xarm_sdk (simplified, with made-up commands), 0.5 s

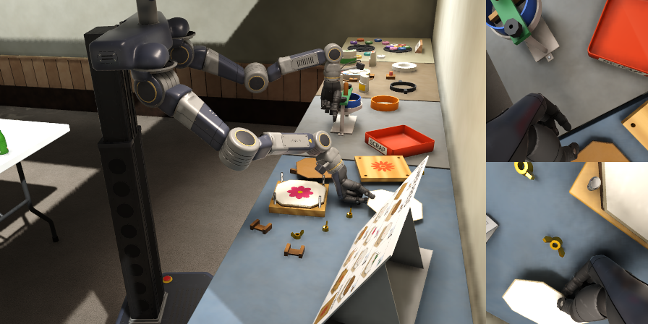R 708 -213 887, 93 -28 -26, -24 8 -97, 0, tips 15 40 125, 17 53 126, 6 44 74, -10 40 66, -21 39 59. L 652 202 1003, -10 -67 -74, -11 -73 67, 10, tips 15 -29 124, 15 -65 125, 7 -43 74, -10 -40 66, -21 -39 59. Base. Camera 394 -1524 1658, -5 90 -44, 100 3 -5
right.set_servo_cartesian([708.2, -212.5, 886.9, -104.8, 0.2, -106.8])
right.set_gripper_position(0)
right.move_thumb(15.3, 40.2, 124.8)
right.move_index(16.6, 53.1, 125.8)
right.move_middle(6.0, 44.1, 73.8)
right.move_ring(-10.0, 39.9, 65.6)
right.move_little(-21.0, 39.2, 59.3)
left.set_servo_cartesian([651.7, 202.4, 1002.6, 137.7, 0.1, -8.8])
left.set_gripper_position(85)
left.move_thumb(15.1, -29.2, 124.1)
left.move_index(15.2, -64.7, 125.3)
left.move_middle(6.5, -43.1, 73.7)
left.move_ring(-10.1, -40.1, 65.8)
left.move_little(-21.5, -38.6, 59.3)
base.move(0.0, 0.0, 0.0)

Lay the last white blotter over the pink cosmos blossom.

right.set_servo_cartesian([707.0, -212.1, 915.4, -97.2, 0.1, -106.7])
right.move_thumb(16.1, 48.3, 121.6)
right.move_index(17.6, 44.1, 122.8)
right.move_middle(6.0, 44.1, 67.7)
right.move_ring(-9.9, 39.8, 59.8)
right.move_little(-20.7, 39.3, 54.7)
left.set_servo_cartesian([651.8, 202.5, 1002.7, 137.6, 0.1, -8.8])
left.set_gripper_position(83)
left.move_thumb(15.1, -28.6, 123.7)
left.move_index(15.1, -64.6, 125.1)
left.move_middle(6.4, -43.4, 73.3)
left.move_ring(-10.1, -40.0, 65.8)
left.move_little(-21.2, -38.7, 59.4)
base.move(-0.1, 0.0, 0.0)
